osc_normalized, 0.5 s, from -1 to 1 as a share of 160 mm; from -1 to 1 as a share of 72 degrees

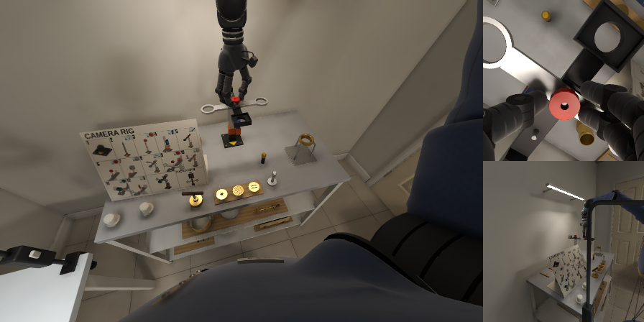R 678 -121 332, -1 -1 -100, -57 82 0, 34, tips 0 -29 176, 15 27 178, -15 28 178. Base. Camera 130 -21 660, 61 -13 -78, -22 -98 0

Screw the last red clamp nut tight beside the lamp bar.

[0.011, 0.014, 0.002, 0.003, 0.003, 0.725, 0.55, 0.000, 0.000, 0.000, 0.000, 0.000, 0.000, 0.000, 0.000, 0.000, 0.000, 0.000, 0.000]
